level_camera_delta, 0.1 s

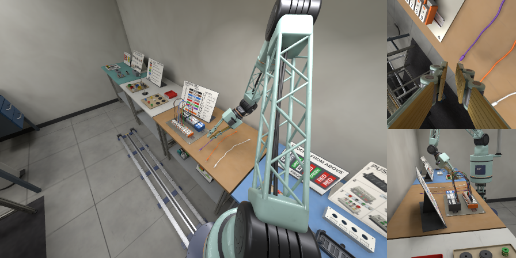R 134 724 671, -68 72 -15, 73 62 -30, 19. Base. Head -20 44. Camera 861, 0 70 72, 100 0 0

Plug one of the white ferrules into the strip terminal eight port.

R524511448461502496500 B500500500
